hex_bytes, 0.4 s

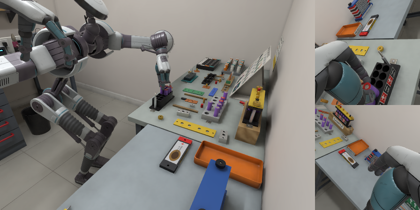R -299 135 498, 1 100 0, 98 -1 -19, 119, tips 21 -14 152, 30 130 154, 6 130 155. L 35 399 935, 2 100 -1, -32 2 95, 5, tips 21 -40 153, 24 -75 155, 9 -56 78. Base. Camera 1296, 1 49 87, 100 -2 0

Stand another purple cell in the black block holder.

800800800800800800000800800800800800800800800800801801879800800800FFF800800800800800800800800800800800800
